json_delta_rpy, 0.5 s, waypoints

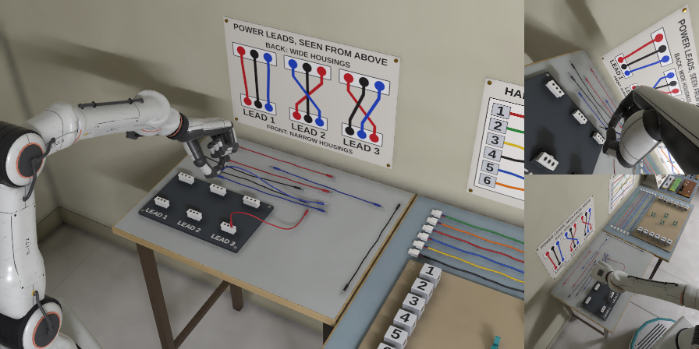R 660 165 906, 17 -38 -91, 92 38 1, 0, tips 24 55 155, 27 74 158, 9 64 90, -14 60 80, -31 59 73. Base. Camera -66 -1007 2030, 45 62 -64, 78 -62 -6

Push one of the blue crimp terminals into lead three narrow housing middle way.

{"arm": {"position": {"x": -27.2, "y": -48.0, "z": -14.2}, "rotation": {"roll": -25.1, "pitch": -9.6, "yaw": 1.8}, "thumb": {"thumb_x": 1.3, "thumb_y": 10.8, "thumb_z": -5.3}, "index": {"index_x": 2.1, "index_y": -10.7, "index_z": -6.2}, "middle": {"middle_x": 0.0, "middle_y": 0.2, "middle_z": 0.1}, "ring": {"ring_x": -0.2, "ring_y": 0.3, "ring_z": -0.4}, "little": {"little_x": 0.5, "little_y": 0.0, "little_z": 0.0}}}
